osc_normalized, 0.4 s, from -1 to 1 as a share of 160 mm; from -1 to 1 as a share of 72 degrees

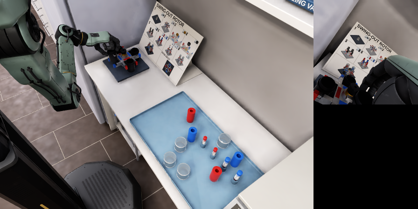R 475 397 151, 36 -9 -93, 91 -21 37, 40, tips 19 25 149, 31 84 150, 8 85 150, -14 51 67. Base. Camera 91 -565 949, 36 51 -79, 81 -59 -2

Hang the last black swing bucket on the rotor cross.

[-0.011, 0.022, -0.027, 0.000, 0.000, 0.000, 0.56, 0.000, 0.000, 0.000, 0.000, 0.000, 0.000, 0.000, 0.000, 0.000, 0.000, 0.000, 0.000, 0.000, 0.000, 0.000]
